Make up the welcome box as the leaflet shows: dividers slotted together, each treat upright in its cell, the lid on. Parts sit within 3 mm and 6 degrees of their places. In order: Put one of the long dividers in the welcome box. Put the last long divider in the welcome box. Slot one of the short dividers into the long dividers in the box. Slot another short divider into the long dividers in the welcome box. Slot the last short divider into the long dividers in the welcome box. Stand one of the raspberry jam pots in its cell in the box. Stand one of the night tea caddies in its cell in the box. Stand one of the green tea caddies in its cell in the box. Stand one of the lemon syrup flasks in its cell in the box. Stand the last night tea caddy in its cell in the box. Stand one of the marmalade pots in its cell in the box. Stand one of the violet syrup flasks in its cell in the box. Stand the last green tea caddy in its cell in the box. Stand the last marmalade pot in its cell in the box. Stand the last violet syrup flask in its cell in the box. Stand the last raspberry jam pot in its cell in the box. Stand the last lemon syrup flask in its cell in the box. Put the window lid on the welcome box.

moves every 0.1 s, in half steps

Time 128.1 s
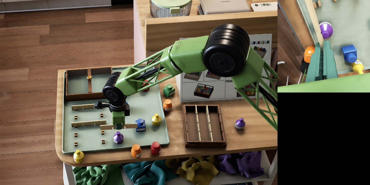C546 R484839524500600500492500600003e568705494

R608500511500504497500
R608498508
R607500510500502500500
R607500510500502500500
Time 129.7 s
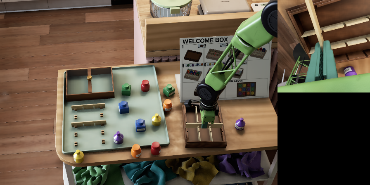C546 R571848531499600500500500600003e610678505

R519536502
R507514501
hold
hold
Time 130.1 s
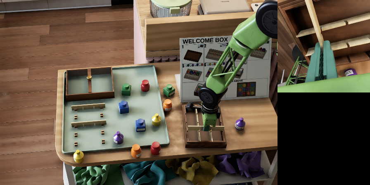C546 R573851532500600500500500600003e608680508

hold
R500498500
R500498500
R500496500
hold
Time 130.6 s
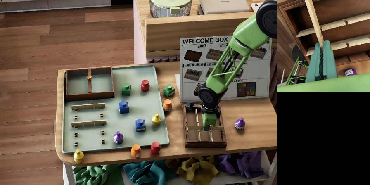C546 R573851532500600500500500600003e608680508

hold
hold
R500508500
R499516502
R499516502
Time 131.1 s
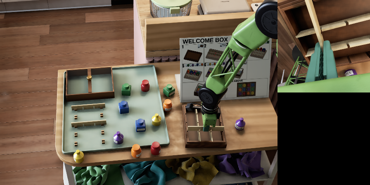C546 R573852532500600500500500600003e607681508

R500508500
R501504498
hold
R500502500
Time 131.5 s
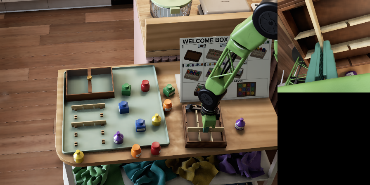C546 R573854532500600500500500600003e606682509

R499502502
hold
hold
R500502500
R500504497
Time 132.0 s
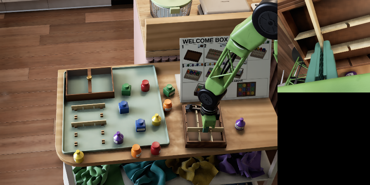C546 R573854532500600500500500600003e605682509

hold
R500506500
R500510503
R500516503
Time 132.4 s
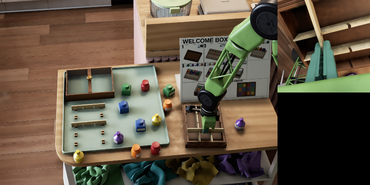C546 R573856532500600500500500600003e604683510

R500518500
R500520500
R500520500
R500518500
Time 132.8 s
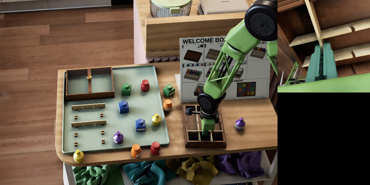C546 R573860532500600500500500600003e601686512

hold
hold
hold
hold
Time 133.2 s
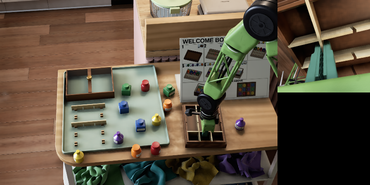C546 R573861532500600500500500600003e600687513

R500502500500500500514
R500502500500500500509
hold
hold
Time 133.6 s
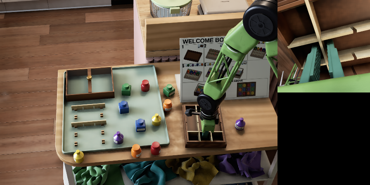C546 R573861532500600500500500600015e600687513

R500494500
R500466500
R494434501
R472418503
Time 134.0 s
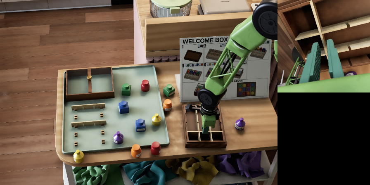C546 R572851532499600500500500600015e605682509

R444422507500498500519
R419442510
R405464512498496499500
R394484516
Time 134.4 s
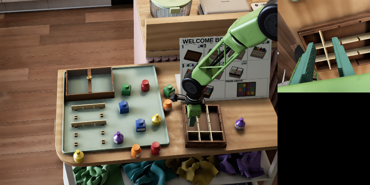C546 R554840534500600499498501600034e607678502

R392492514500496500500
R390498513
R390500513502498501500
R392502514502498501500
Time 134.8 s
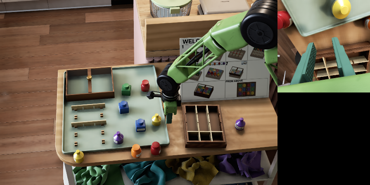C546 R530839537501600500496500600034e596685503

R392502514500496500500
R392502514499496502500
R392502514500496503500
R393500513
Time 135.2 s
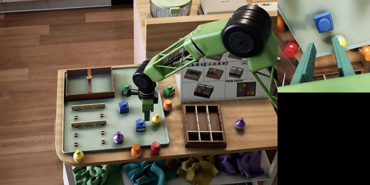C546 R510840540500600500493500600034e583695504

R392500512502498501500
R392502514500496500500
R392502514
R392506514500498503500
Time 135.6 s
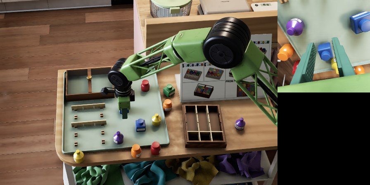C546 R484840543501600500491500600034e571707505

R392508514500498503500
R395520514502496501500
R402534515
R427550509
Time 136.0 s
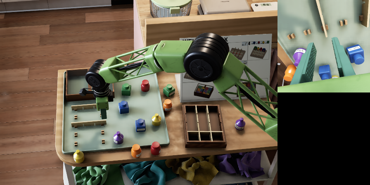C546 R462845546501600500489500599034e557724507

R455556505499498502500
R480538502
R495514503
hold
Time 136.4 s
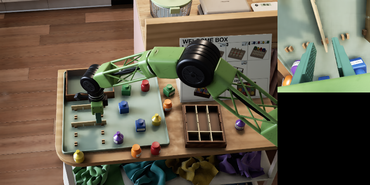C546 R458851547500600500488500599034e552732508

hold
hold
hold
R488510499
R475520496
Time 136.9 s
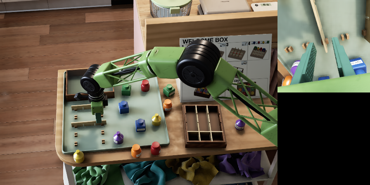C546 R458852547500600500488500599034e551733509

R470528497
R470526497
R470524497502502501500
R471526495
